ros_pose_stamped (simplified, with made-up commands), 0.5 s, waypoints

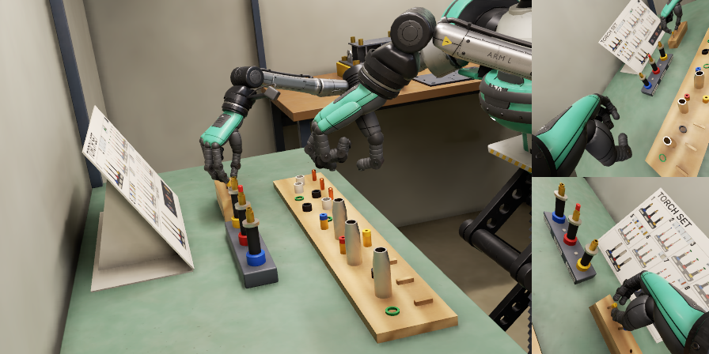R 645 -220 82, -1 0 -100, 86 51 -1, 12, tips 15 33 124, 23 60 125, 6 60 125, -9 40 66, -21 39 59. L 527 288 220, -1 0 -100, -86 50 1, 16, tips 17 -25 106, 17 -69 107, 6 -44 74, -10 -40 66, -22 -39 60. Base. Camera 774 1107 519, -15 -93 -32, -97 20 -12
right_pose: {position: {x: 0.6453, y: -0.2200, z: 0.0823}, orientation: {x: -0.495, y: -0.869, z: 0.001, w: 0.005}}
right_gripper: {position: 0.0124}
right_thumb: {thumb_x: 0.0155, thumb_y: 0.0330, thumb_z: 0.1240}
right_index: {index_x: 0.0234, index_y: 0.0604, index_z: 0.1251}
right_middle: {middle_x: 0.0065, middle_y: 0.0604, middle_z: 0.1248}
right_ring: {ring_x: -0.0095, ring_y: 0.0401, ring_z: 0.0659}
right_little: {little_x: -0.0213, little_y: 0.0391, little_z: 0.0590}
left_pose: {position: {x: 0.5271, y: 0.2879, z: 0.2199}, orientation: {x: 0.498, y: -0.867, z: -0.002, w: 0.002}}
left_gripper: {position: 0.0159}
left_thumb: {thumb_x: 0.0173, thumb_y: -0.0253, thumb_z: 0.1063}
left_index: {index_x: 0.0174, index_y: -0.0689, index_z: 0.1072}
left_middle: {middle_x: 0.0062, middle_y: -0.0435, middle_z: 0.0739}
left_ring: {ring_x: -0.0099, ring_y: -0.0402, ring_z: 0.0664}
left_little: {little_x: -0.0216, little_y: -0.0393, little_z: 0.0597}
base: {forward: 0.0000, left: 0.0000, turn_left: 0.000}

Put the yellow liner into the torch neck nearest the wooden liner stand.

right_pose: {position: {x: 0.6453, y: -0.2200, z: 0.0703}, orientation: {x: -0.495, y: -0.869, z: 0.000, w: 0.004}}
right_gripper: {position: 0.0103}
right_thumb: {thumb_x: 0.0152, thumb_y: 0.0348, thumb_z: 0.1240}
right_index: {index_x: 0.0233, index_y: 0.0593, index_z: 0.1250}
right_middle: {middle_x: 0.0065, middle_y: 0.0592, middle_z: 0.1245}
right_ring: {ring_x: -0.0099, ring_y: 0.0401, ring_z: 0.0649}
right_little: {little_x: -0.0215, little_y: 0.0391, little_z: 0.0595}
left_pose: {position: {x: 0.5260, y: 0.2875, z: 0.2190}, orientation: {x: 0.498, y: -0.867, z: -0.002, w: 0.002}}
left_gripper: {position: 0.0158}
left_thumb: {thumb_x: 0.0168, thumb_y: -0.0253, thumb_z: 0.1062}
left_index: {index_x: 0.0167, index_y: -0.0690, index_z: 0.1074}
left_middle: {middle_x: 0.0062, middle_y: -0.0436, middle_z: 0.0735}
left_ring: {ring_x: -0.0102, ring_y: -0.0398, ring_z: 0.0660}
left_little: {little_x: -0.0210, little_y: -0.0398, little_z: 0.0597}
base: {forward: 0.0000, left: 0.0001, turn_left: 0.000}
